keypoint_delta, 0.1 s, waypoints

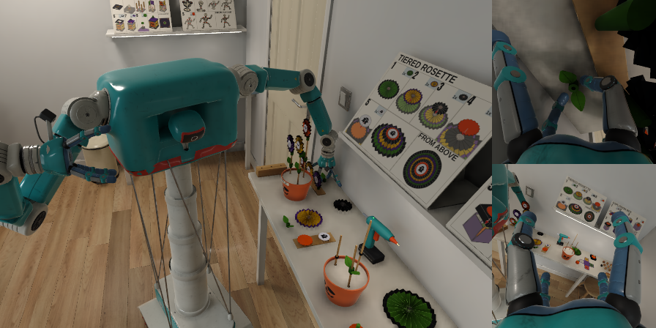R -297 376 654, 94 7 34, 29 37 -88, 126, tips 0 -73 123, 72 0 123, 0 72 123, -72 0 123. L 391 931 1393, 3 100 1, -82 3 -57, 28, tips 0 21 123, 96 0 109, 0 -21 123, -96 0 108. Base. Camera 953, 1 52 85, 100 -1 0

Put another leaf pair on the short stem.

R500500500 L498503499507500504500499498t500500500i501500500m500500499r500500500 B500500500
